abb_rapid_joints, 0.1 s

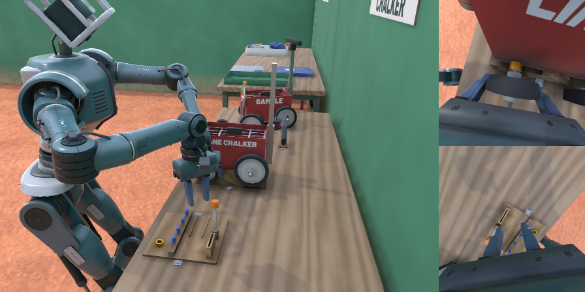R joints 76 68 -79 112 -100 91 104, 426 -330 942, 6 -6 -100, -87 -50 -2, 38. L joints 88 2 -124 78 -98 83 155, 468 84 809, 11 47 -88, 97 -25 -1, 89. Torso joints 401. Base. Camera 419 -1205 1459, 7 92 -38, 100 -7 0
T_ROB_R: MoveAbsJ [76.5,67.8,-78.8,111.8,-100.1,90.5,103.5], vmax, fine, tool0;
T_ROB_R: g_MoveTo 37.8;
T_ROB_L: MoveAbsJ [88.2,2.1,-123.7,78.4,-97.9,82.6,155.3], vmax, fine, tool0;
T_ROB_L: g_MoveTo 89.0;
Set_torso [400.6];
Set_base [0.0,0.0,0.0];

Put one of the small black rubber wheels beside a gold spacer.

T_ROB_L: MoveAbsJ [88.5,3.1,-123.9,78.9,-98.2,82.5,154.9], vmax, fine, tool0;
T_ROB_L: g_MoveTo 79.2;
Set_base [0.1,0.2,0.0];
